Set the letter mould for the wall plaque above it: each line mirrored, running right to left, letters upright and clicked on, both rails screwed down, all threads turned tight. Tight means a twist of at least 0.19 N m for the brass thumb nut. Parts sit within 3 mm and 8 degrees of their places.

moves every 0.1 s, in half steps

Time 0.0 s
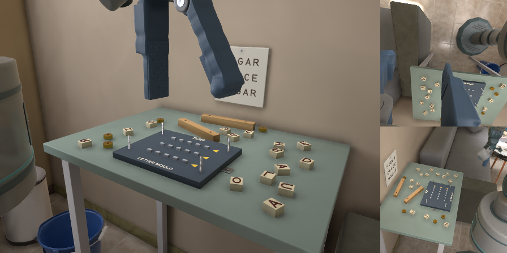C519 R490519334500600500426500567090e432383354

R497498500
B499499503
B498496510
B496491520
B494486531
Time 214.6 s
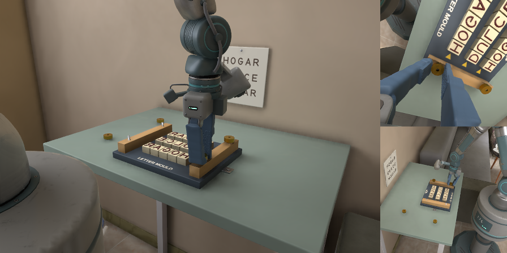C519 R507566391503600506547493588026e466420359

R509498489499620499500
R507498487499620499500
R506498486500618500500
R502498484500618500500
R499498484500620500500
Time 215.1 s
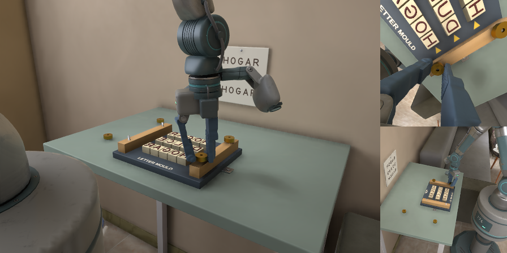C519 R509566388507600500600493504026e466420360

R496498484499622499500
R496498487499598499500
R496498490500564500510
R497498494500530500509
hold
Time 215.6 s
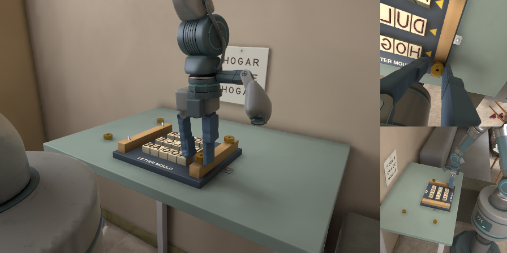C519 R508566386506600496583493445035e466420360

hold
hold
hold
R503498503500452500500
R507498510500404500500
R506498514500378500500
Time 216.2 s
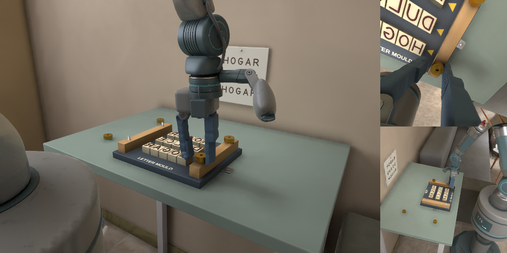C519 R509567387507600498596493474035e466420360

R501496516501376499500
R496496516501376499500
R491496514501376499500
R489498511500376500500
R486498508500376500500
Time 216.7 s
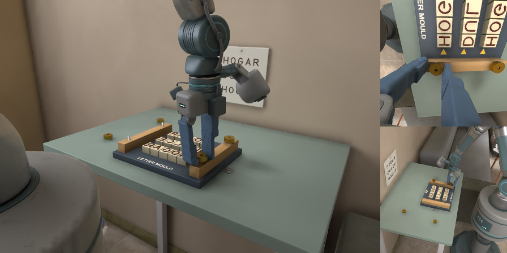C519 R508566391505600505568493573035e466420360

R483498505501376501500
R482498504501374501500
R482498498501374501500
R482498496500376500500
R483498491500376500500
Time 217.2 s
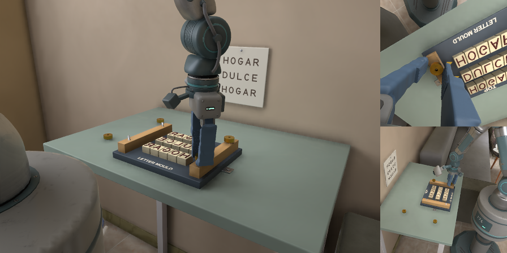C519 R504567391498600506467494594035e466420360

R483496489501376501500
R486498486501376501500
R489498483500376500500
R493498482500376500500
R497498480499376501500
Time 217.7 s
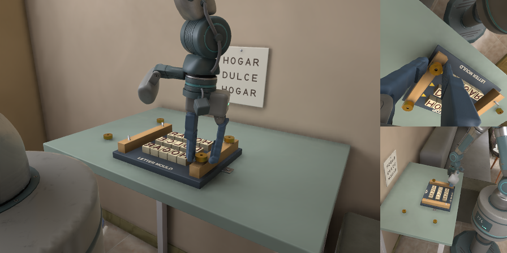C519 R501566388493600501401493514035e466420360

R502498479499376501500
R504498482500376500500
R507496485500376500500
R510496485499376499500
R513498487499376499500
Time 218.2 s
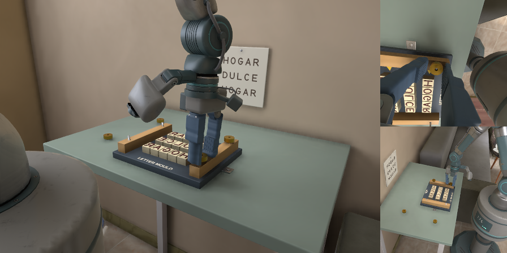C519 R503566384496600494442493419035e466421360

R516498490500378500500
R517498495500378500500
R517498500499384499500
R510498504500412497500
R504498504501448499480
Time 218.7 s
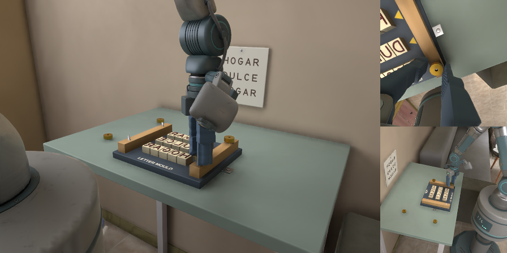C519 R507567384503600493536492407035e466421360

R500498500500478500500
hold
hold
hold
hold
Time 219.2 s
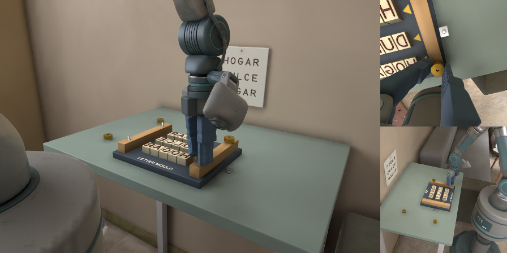C519 R507567384503600493545492411026e466421361

R493498496501550499500
R487498496501598499500
R483498497501624499500
R483498500501624501500
R484498504501624501500
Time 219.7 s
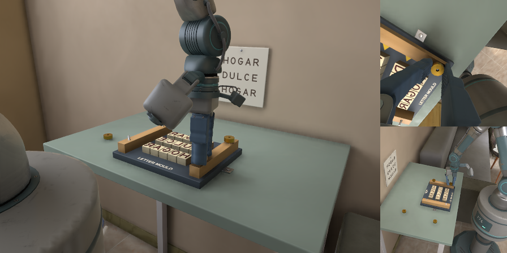C519 R504567384498600493462492408026e466421361

R486498506501624501500
R489498508503624500500
R490498510503624500500
R494498511501622499500
R496498513501618499500
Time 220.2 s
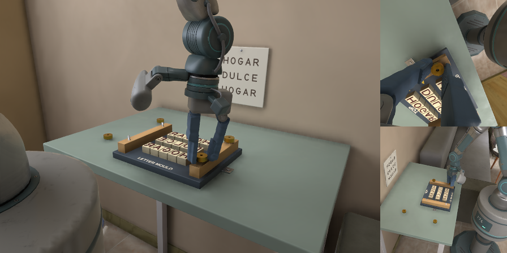C519 R502567387493600499401493491026e467421360

R498498510501592499500
R500498506501562499500
R500496503501544499500
R500496503501540499500
R500496503500540500500
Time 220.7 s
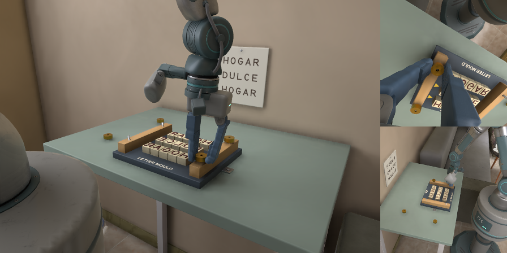C519 R502567389494600503409493541026e467421360

R500496503500546500500
R503496506500572500500
R507496507501602499500
R510496507501620499500
R513498504501624499500
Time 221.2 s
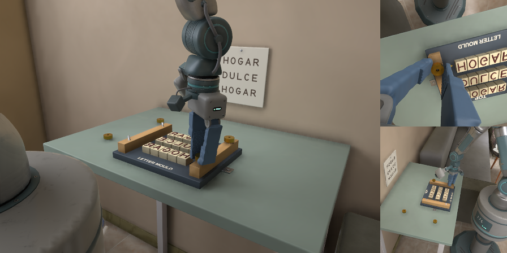C519 R504567391498600506465493593026e467421359

R513498502500624500500
R513498499500624500500
R511498494501624499500
R511496492501624499500
R509498489500622500500
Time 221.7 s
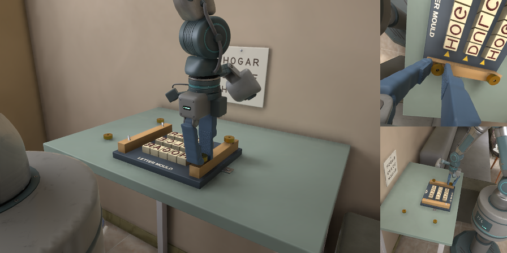C519 R508567390504600505567493574026e466420359

R507498487500620500500
R504496484499620499500
R502496484499622499500
R499496484500624500500
R496498484500620500500
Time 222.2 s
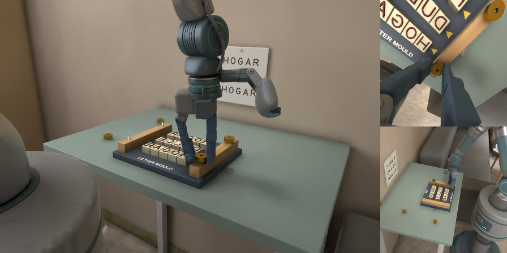C519 R509567387507600499597493478026e466420360

R496496487500584500500
R496496493500542500500
R499496496500516500500
R499496496500510500500
R499496496500510500500
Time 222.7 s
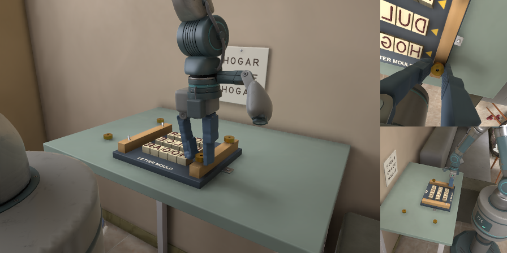C519 R508567386506600497585493448026e466420360

R497496497500508500510
R497496497500506500509
hold
R499498499
hold
hold
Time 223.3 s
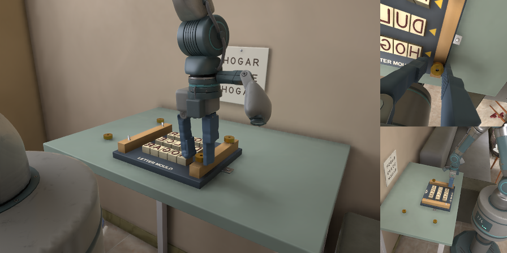C519 R508567386506600496583493445035e466420360

R503498503500452500500
R506498509500404500500
R507498513500378500500
R503496514500378500500
R496496516501378499500
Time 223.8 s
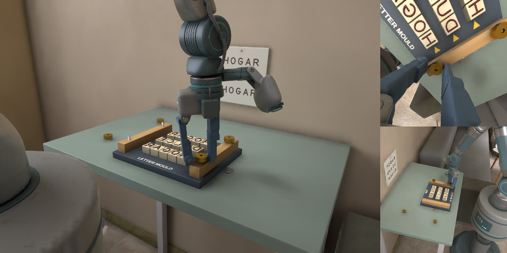C519 R510567389507600501596493526035e466421360

R491496514501378499500
R487498513501378499500
R487498510500378500500
R484498507501378501500
R482498504501378501500
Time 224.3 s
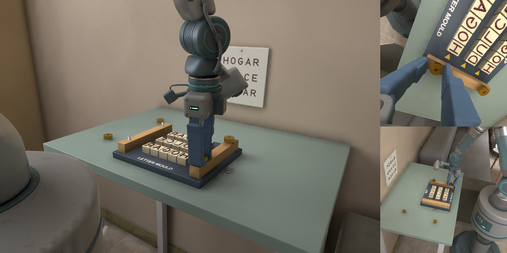C519 R507567392502600506524493597035e466420360

R480498500501378501500
R482498496500378500500
R483498491500378500500
R483498489501378501500
R486498486501378501500
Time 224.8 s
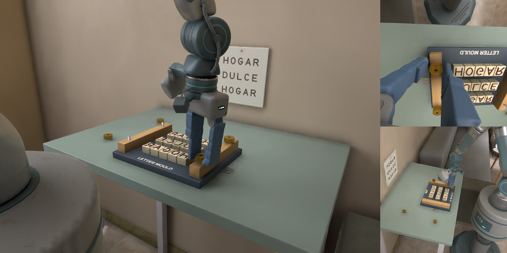C519 R502567390495600505427493567035e466421360

R489496483500378500500
R493496482500378500500
R496498482500378500500
R500498480499378501500
R503498480499378499500
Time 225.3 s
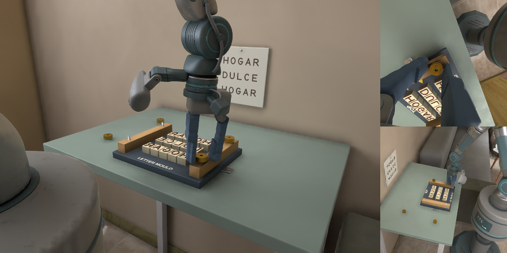C519 R502567386493600498406493468035e467421360

R506498483499378499500
R509498486500378500500
R513498487499378501500
R514498489499384499500
R510498496499414499500
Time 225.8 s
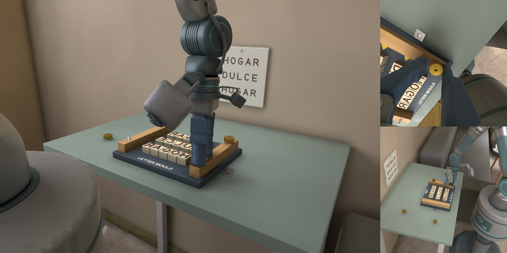C519 R505567383498600493480493402035e467421360

R506496500499450499480
R503498503500480500500
R500498500
hold
hold
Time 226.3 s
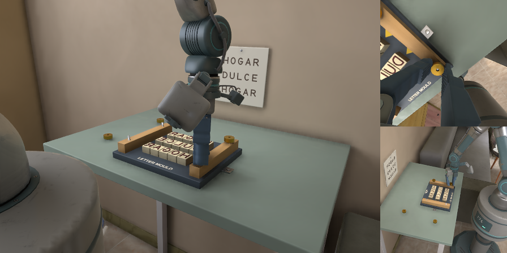C519 R505567384499600492494492400026e466421361

hold
R500498497501500499500
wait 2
R493498499501548499500
R487498501501598499500
R486498506501624499500
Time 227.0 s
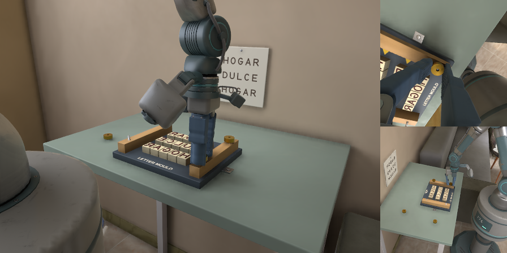C519 R504567385497600493454492412026e466421361

R487498507501626501500
R490498510503626500500
R493498510503620500500
R494498508503592500500
R497498506501562499500
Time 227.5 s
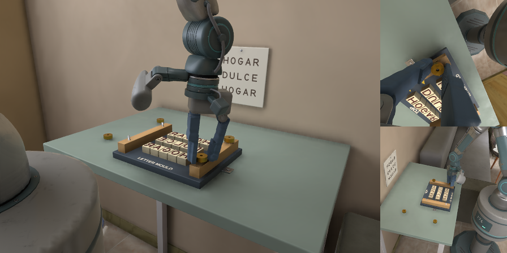C519 R502567387493600499401493487026e467421360

R497498503500546500500
R499498501500542500500
R499498501500540500500
R499498501500546500500
R500498506500574500500
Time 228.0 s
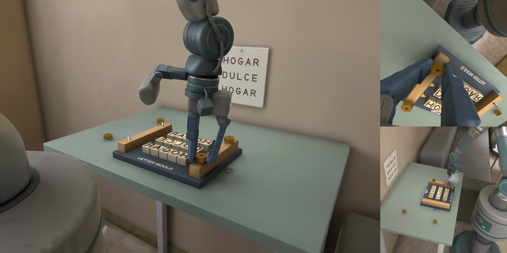C519 R502567389493600502404493527026e467421360

R503498509500598500500
R503498506500588500500
R503498503501562499500
R501498501501546499500
R501498501500542500500
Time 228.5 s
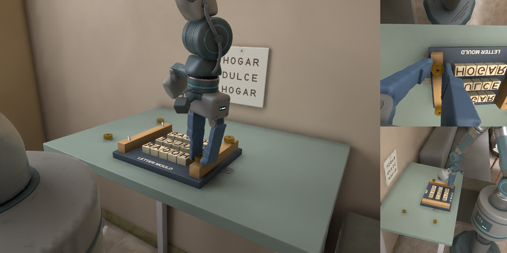C519 R503567390496600506438493578026e467421359

R501498501500540500500
R503498500500546500500
R506498500500574500500
R510498502500604500500
R513498499500620500500
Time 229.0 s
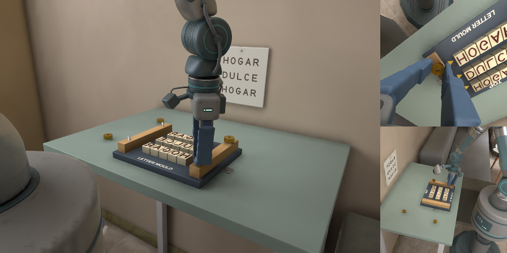C519 R506567391500600507498493600026e467421359

R511498497500618500500
R507498496501588499500
R504498496501554499500
R501498496500532500500
R500498497500528500500
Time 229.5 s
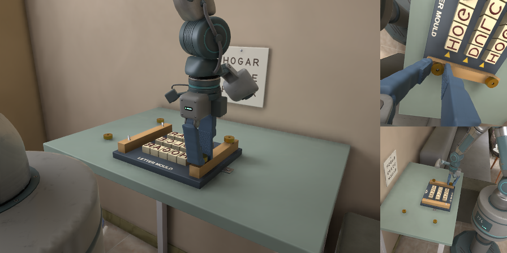C519 R507567390504600506555493583026e466420359

R500498497500528500500
R500498497500530500500
R503498494500548500500
R503498492500570500500
R504498490500582500500
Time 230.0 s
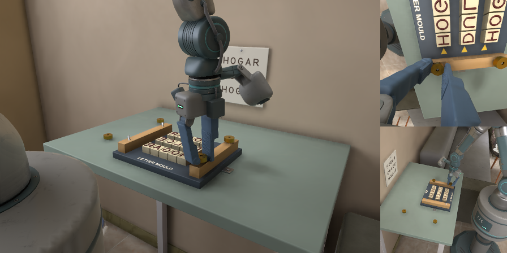C519 R508567389506600504585493552026e466420360

R502498490500584500500
R500498489500584500500
R500498489500582500500
R499498499500490500500
hold
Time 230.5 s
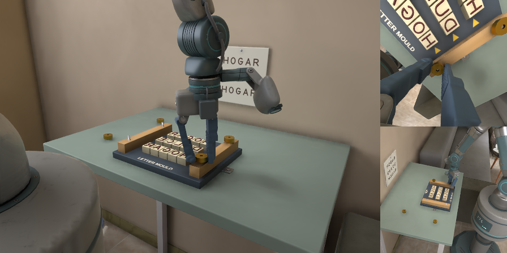C519 R509567388507600501598493520026e466420360

hold
R499498499
hold
R499498499501500499500
R500498497501512499500
R499498496501526499500
R499498496501526499500
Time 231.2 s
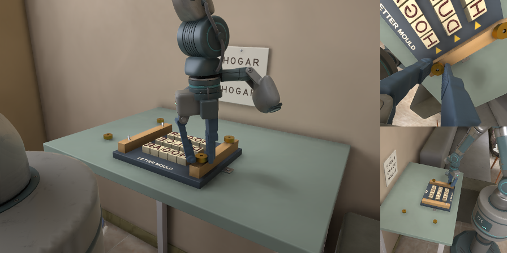C519 R509567388507600501599493513025e466420360

hold
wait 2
R499498499501504499510
R499498499501502499509
hold
hold
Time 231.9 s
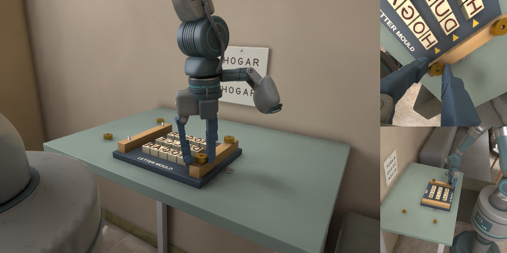C519 R509567388507600501599493510035e466420360

hold
hold
R499490499
R499476499
R497460500497490500500
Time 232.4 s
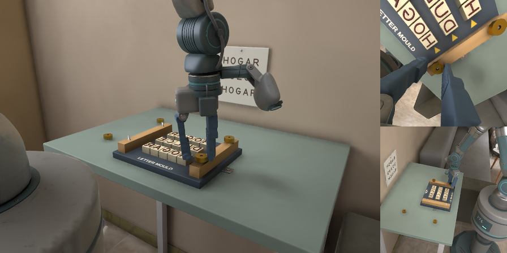C519 R509564388507600501599492510035e465420359

R493448504497468500500
R483454511496444501500
R469472522494420503500
R454490533491404503500
R439498543493392504500
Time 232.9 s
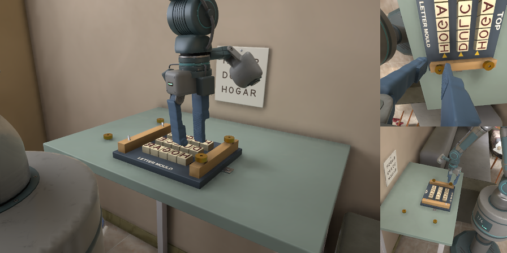C519 R502557393506600499575496566035e457416357

R427498552493388504500
R419498557494384506500
R414498561494382506500
R413498560496382507500
R413498560496382507500
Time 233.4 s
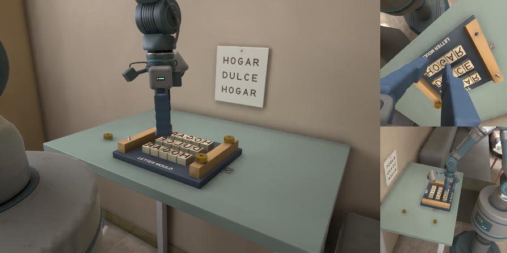C519 R482557408504600497482503598035e449416364

R414498561497382508500
R413498563497382508500
R414498561498384510500
R413498563498384510500
R414498561498384510500
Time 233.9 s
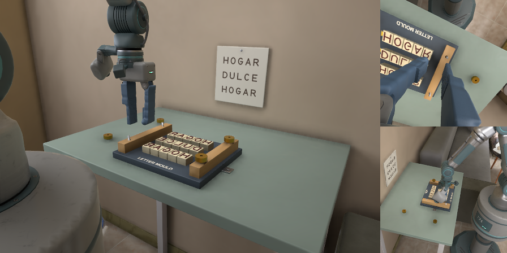C519 R460557424501600495406503534035e441417372

R414498561498384510500
R415498558498386510500
R419502557501390510500
R429510550501392510500
R443526542501398510500
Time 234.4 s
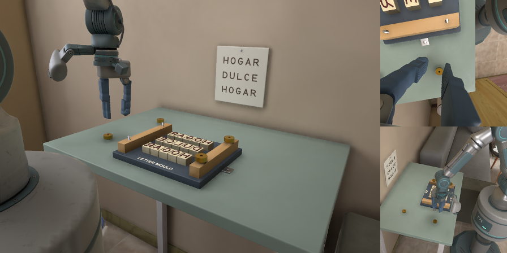C519 R441559438499600494419496441035e433421381

R457548531501406510500
R470556521500424508500
R484544510500452506500
R491524503501476501500
R499508499501492501500
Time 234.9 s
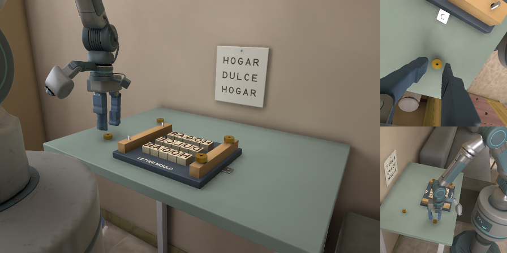C519 R435569442498600493456492410035e431427392

R499500499501498501500
hold
hold
R497508497
R497518497
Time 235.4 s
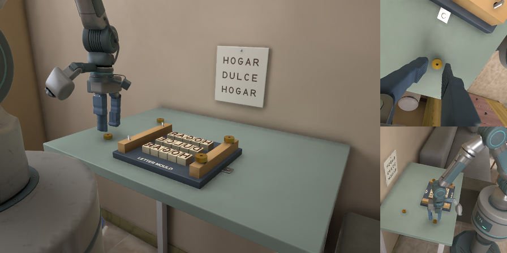C519 R435571442497600493456492410035e432428392

R497528497
R499528499501502499500
R499526499
R499520499
R500510500
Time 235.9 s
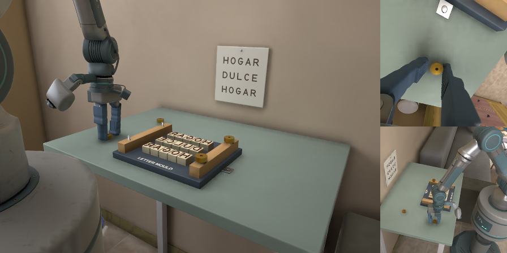C519 R435577442497600493456493411035e432432397

R500504500
hold
hold
R499498499500500500479
hold
hold
